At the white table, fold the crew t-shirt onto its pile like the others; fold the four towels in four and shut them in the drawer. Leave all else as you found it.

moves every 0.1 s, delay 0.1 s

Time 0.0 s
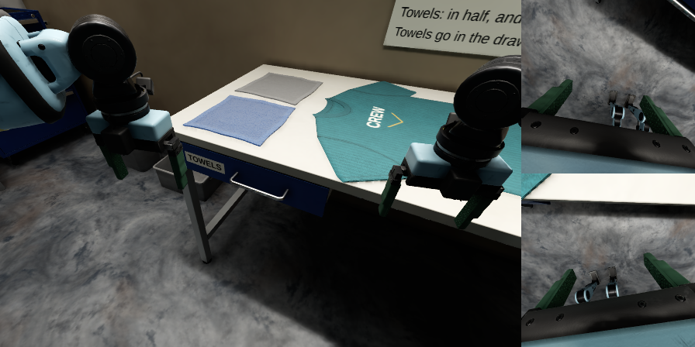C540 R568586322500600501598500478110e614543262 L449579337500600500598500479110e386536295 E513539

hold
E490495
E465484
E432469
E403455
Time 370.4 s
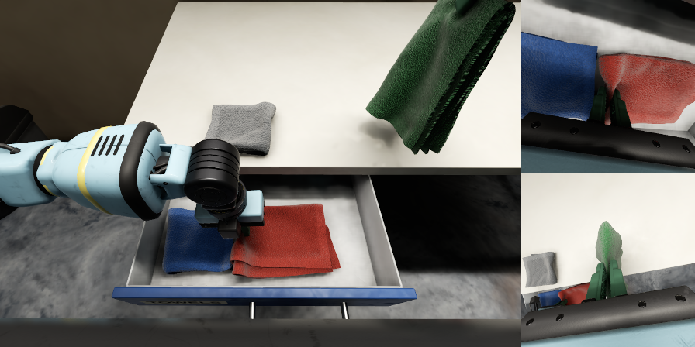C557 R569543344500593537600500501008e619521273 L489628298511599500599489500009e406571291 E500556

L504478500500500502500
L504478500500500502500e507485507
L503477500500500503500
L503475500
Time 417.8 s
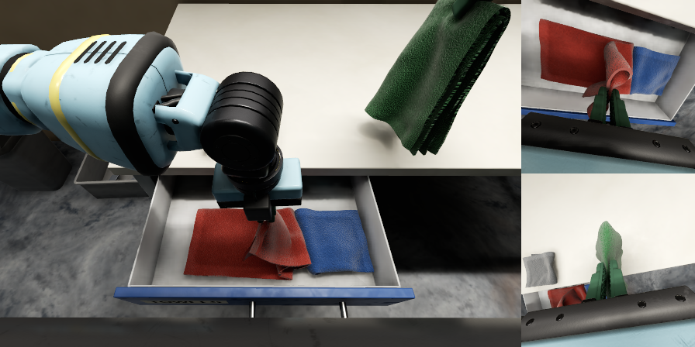C557 R569544344500593537600500501008e620522274 L500603294512599500599488500008e418544299 E500556

L477521500500500496500
L477522500500500496500
L479522499500500496500
L481521499500500496500
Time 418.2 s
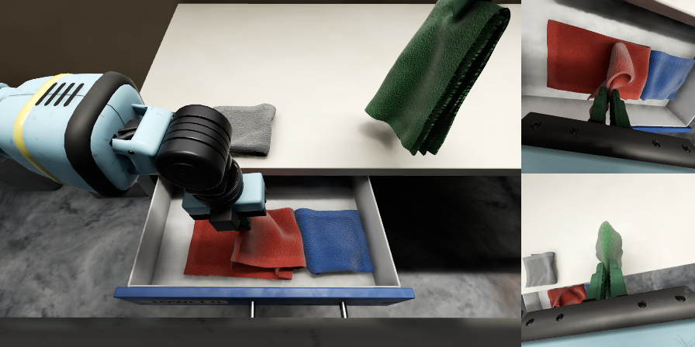C557 R569544344500593537600500501008e620522274 L490613294518598500598482500008e405551294 E500556

L482520500500500497500
L483518500500500498500e481508489
L484518500500500498500e482507489
L484518500500500498500e483509488
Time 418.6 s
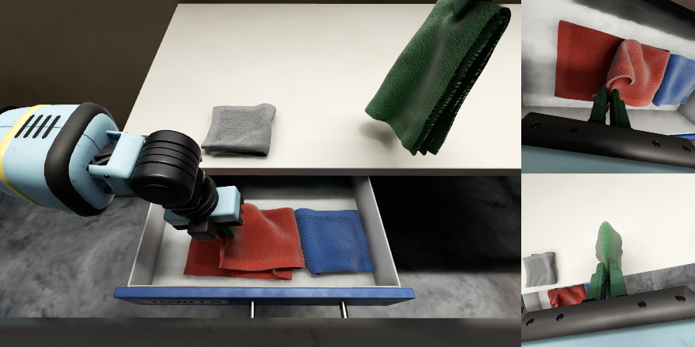C557 R569544344500593537600500501008e620522274 L482621294522597500597478500008e395556289 E500556

L485517500500500498500e486507489
L488515500500500498500
L491512500
L493509500500500499500
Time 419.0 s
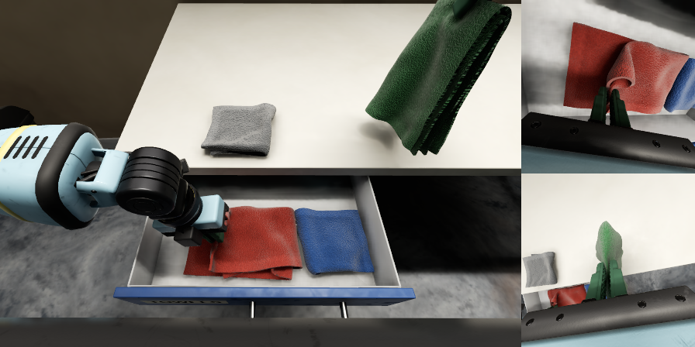C557 R569544344500593537600500501008e620522274 L476628294525597500597475500008e388559284 E500556

L496505500
hold
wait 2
L497501501500500501500
L495502501500500502500
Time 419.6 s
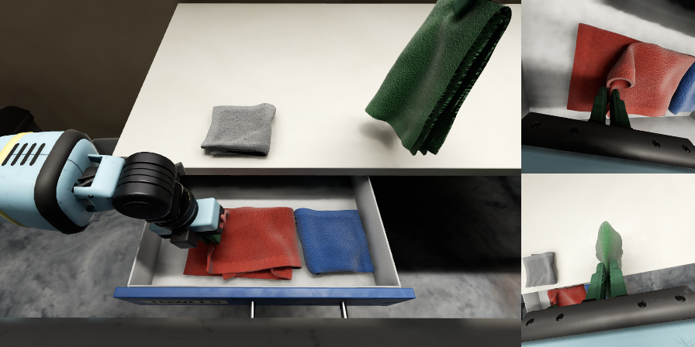C557 R569544344500593537600500501008e620522274 L475630294526597500597474500008e386560282 E500556

L493503500500500504500
L492504500500500504500
L493506500500500504500
L495507500500500505500
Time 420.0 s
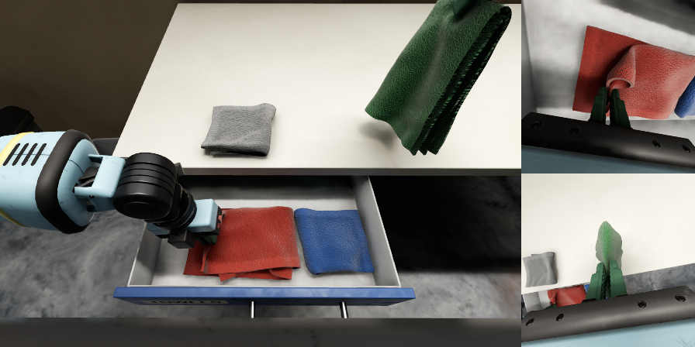C557 R569544344500593537600500501008e620522274 L472631294521598500598479500008e386560282 E500556

L498508500500500505500
L499509500500500505500
L499509500500500505500
L499508500500500504500
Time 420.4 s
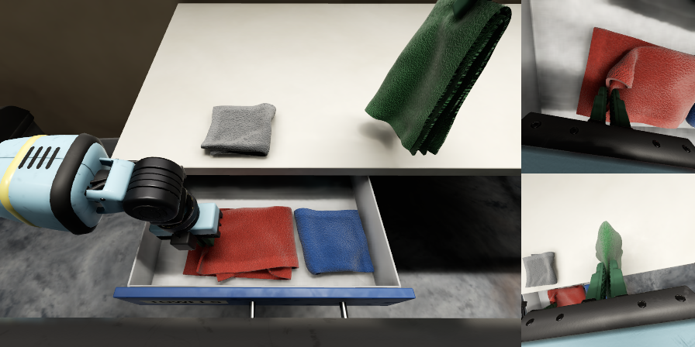C557 R569544344500593537600500501008e620522274 L471635294514599500599486500008e389561284 E500556

L497505500500500504500
L494502500500500503500
L490501500500500503500
L487501499
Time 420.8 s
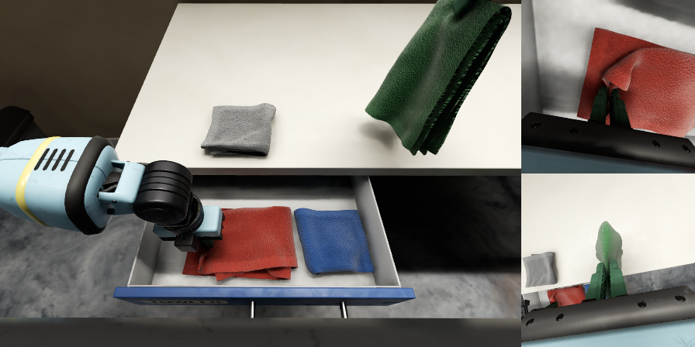C557 R569544344500593537600500501008e619522274 L469637294509600500600491500008e391562285 E500556

L487501500500500502500
L487501500500500502500
L488501500e493495496
L490501500500500501505
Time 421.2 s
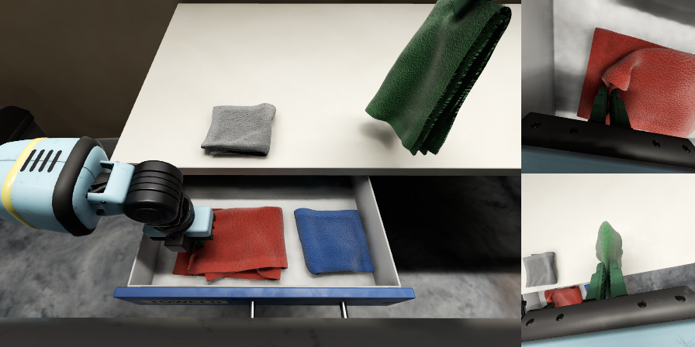C557 R569544344500593537600500501008e620522274 L464637294506600500600494500008e388561283 E500556

L493501500
L496500500500500501507
L497499500
L498498500500500500510
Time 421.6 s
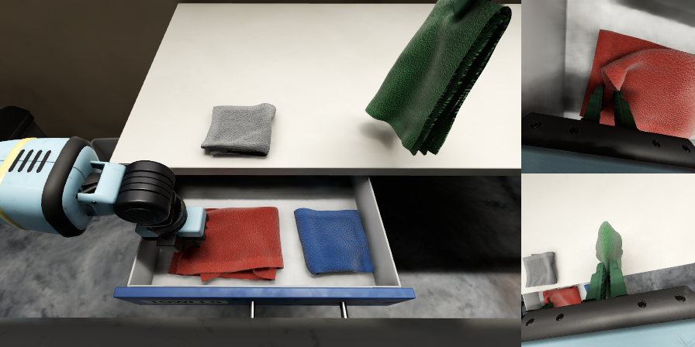C557 R569544344500593537600500501008e620522274 L461636294505600500600495500020e386559282 E500556

L498496500
L499494500
L499490500
L498484500500500501504
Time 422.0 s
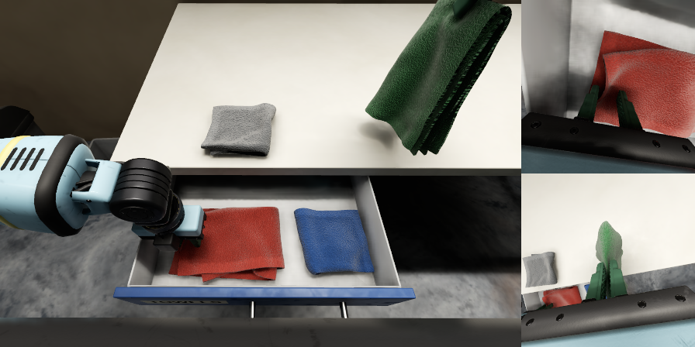C557 R569544344500593537600500501008e620522274 L461635294505600500600495500030e385559281 E500556

L498478500500500502500
L498475500500500503500
L498478501500500503500
L500484500500500503503
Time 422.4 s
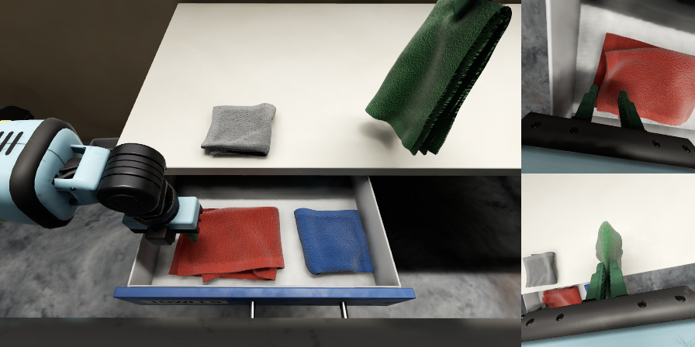C557 R569544344500593537600500501008e620522274 L460626294503600500600497500034e384554282 E500556

L506491500500500503500e511492509
L513497501500500503500e519494514
L523501501500500504500
L532501501500500504500
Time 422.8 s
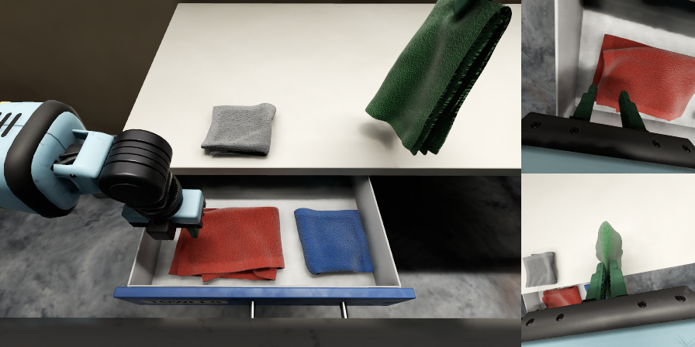C557 R569544344500593537600500501008e620522274 L462621294498600500600502500037e388550285 E500556

L540501502500500503500
L544502502500500503503
L547502502500500504500e555503519
L547501502500500504500e555501515
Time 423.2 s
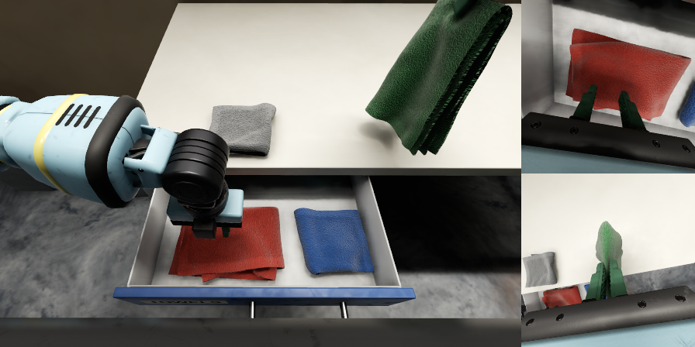C557 R569544344500593537600500501008e620522274 L478622295493600500600507500039e407553295 E500556

L545501502500500503500e551502510
L540501501500500502500e544503506
L532501502501500502500
L523501501
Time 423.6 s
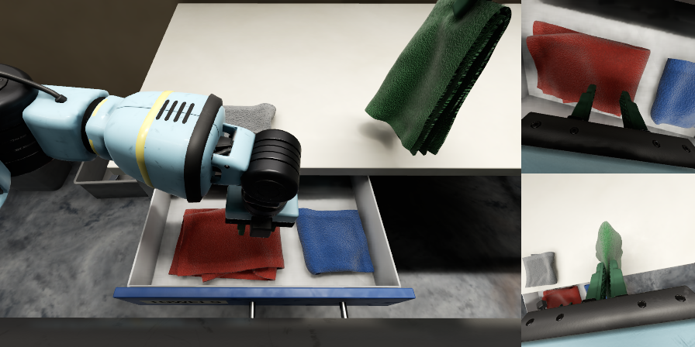C557 R569544344500593537600500501008e619522274 L498622296487599500599513500040e429553300 E500556

L512500501
L504500500500500500500
hold
hold
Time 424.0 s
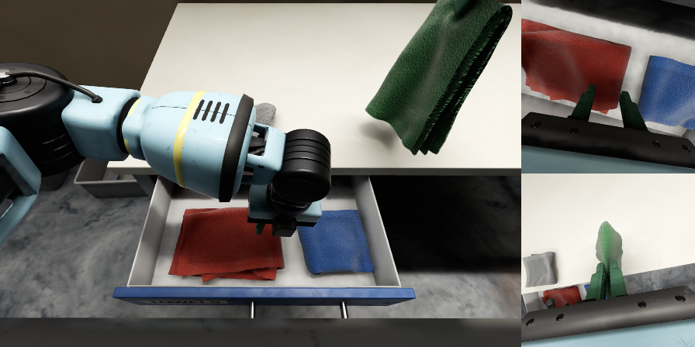C557 R569544344500593537600500501008e620522274 L504622296486599500599514500040e436554300 E500556

L501505500
L502511500
L503515499
L504517499500500500503
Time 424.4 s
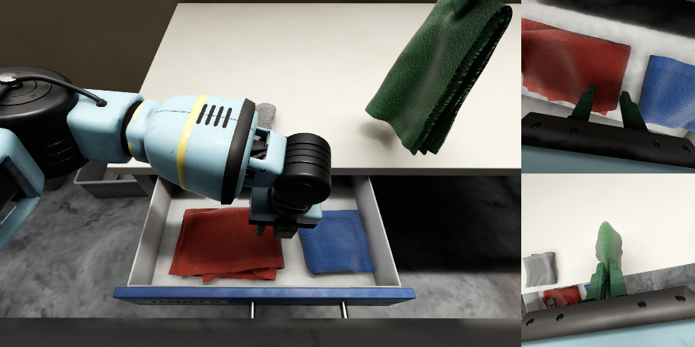C557 R569544344500593537600500501008e620522274 L505625296486599500599514500040e437555300 E500556

L504517499
L503516499
L502513500
L501511500
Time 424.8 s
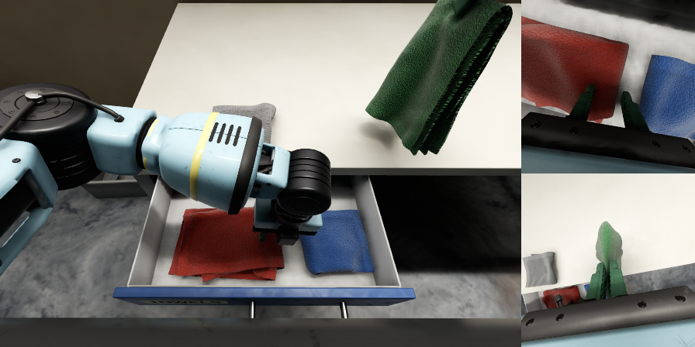C557 R569544344500593537600500501008e620522274 L506632296486599500599514500043e439560299 E500556

L500510500
L500509500e501502499
L500507500e501499500
L500505500e500501500
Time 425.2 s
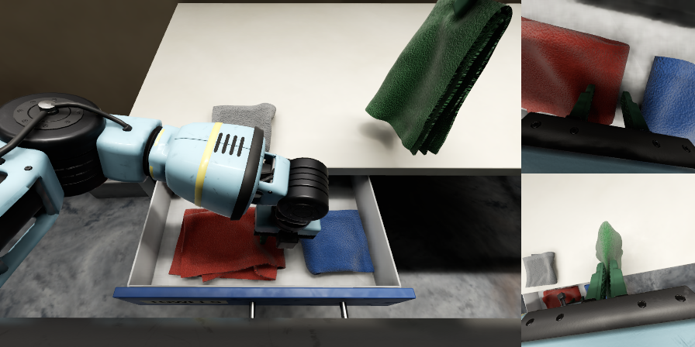C557 R569544344500593537600500501008e620522274 L506637296486599500599514500043e440562299 E500556

L500504500
hold
hold
hold
hold
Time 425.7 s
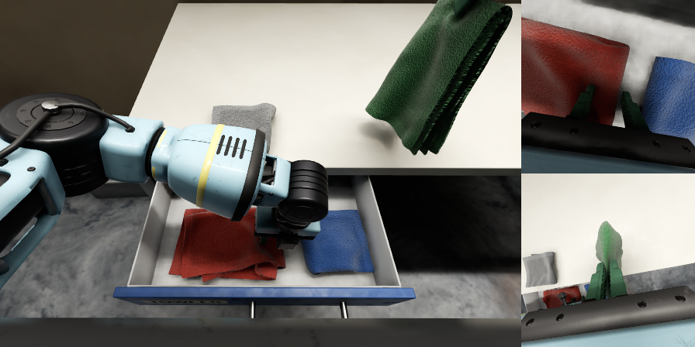C557 R569544344500593537600500501008e620522274 L506638296485599500599515500043e440562299 E500556

L500502500500500499493
hold
L501502500500500500488
L502502499
L503502499500500499490
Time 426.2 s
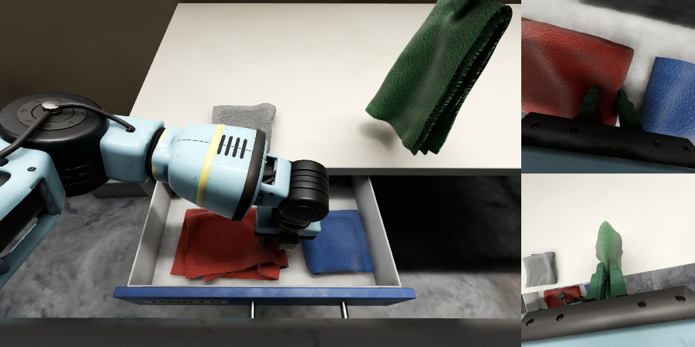C557 R569544344500593537600500501008e620522274 L507637296485599500599515500031e441562299 E500556

L502502500500500499490
L502503500500500499494
L502503500
L502503500499500500492
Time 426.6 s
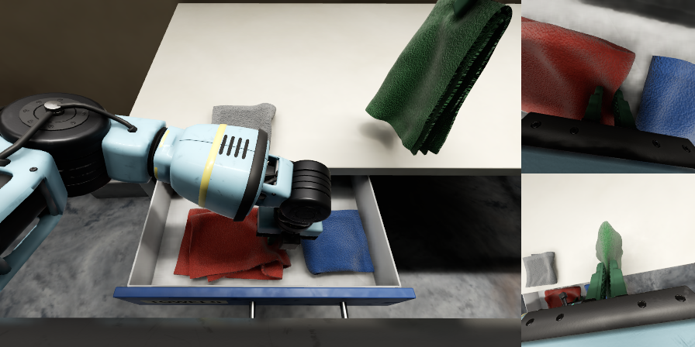C557 R569544344500593537600500501008e620522274 L507637296486599501599514500018e441562299 E500556

L502503500
L502504499500500499494
L502503499
L502504500500500500495
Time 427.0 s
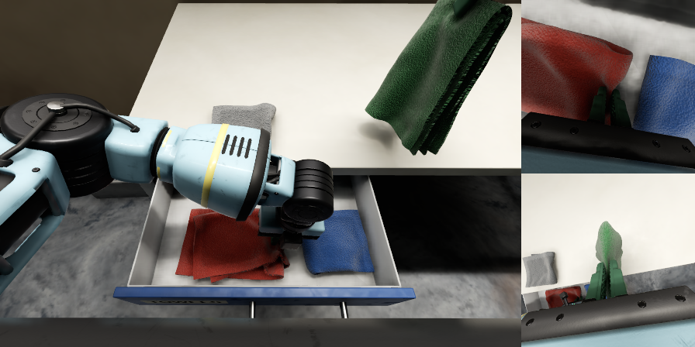C557 R569544344500593537600500501008e620522274 L508637296486599500599514500009e442562299 E500556

L502504500500500500495
L502504499
hold
hold
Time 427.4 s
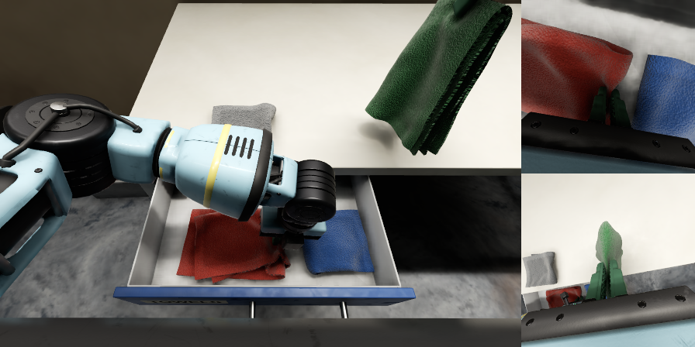C557 R569544344500593537600500501008e620522274 L509637296485599501599515500008e443562299 E500556

hold
L497497500
L494490500499500500500
L490484500500500501500
L488479500500500502500
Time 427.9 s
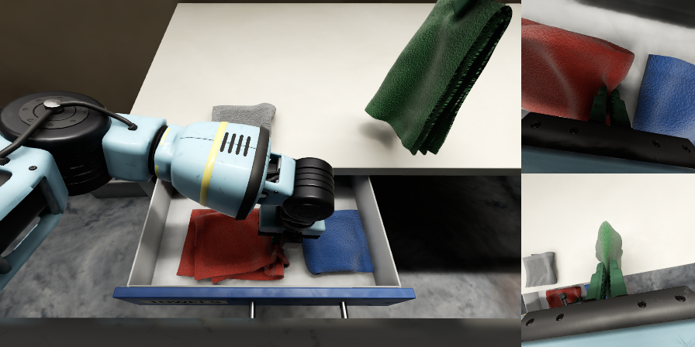C557 R569544344500593537600500501008e619522274 L508635296486599500599514500008e441561299 E500556

L486476500
L485474500500500502500e487480503
L484474500
L483476500
